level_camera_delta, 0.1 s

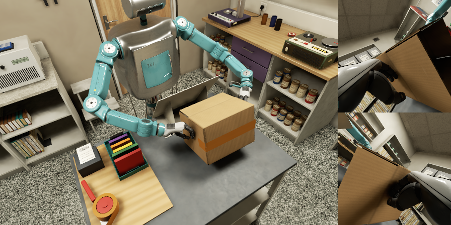R 40 792 656, 61 79 -1, 79 -61 -1, 7, tips 15 35 124, 21 55 124, 4 59 126. L 331 804 824, -16 77 -62, 19 64 74, 42, tips 15 -18 124, 21 -74 125, 4 -76 125. Base. Camera 972, -5 69 72, 100 7 0

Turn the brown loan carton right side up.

R503495499500500500505t500499500i501511503m500500500 L498496497500500500504t500500501i502492501m500500500 B500500500
